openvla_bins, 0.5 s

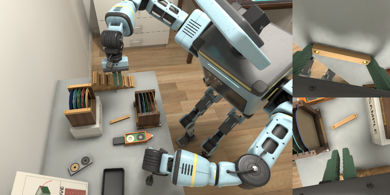R -132 -67 879, 4 81 59, -99 11 -9, 8. L 73 278 843, 24 28 93, -80 -48 35, 103. Base. Camera 860, 1 -59 -81

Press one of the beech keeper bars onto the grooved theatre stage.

128 128 128 128 128 128 19 128 106 98 128 128 128 209 128 128 128
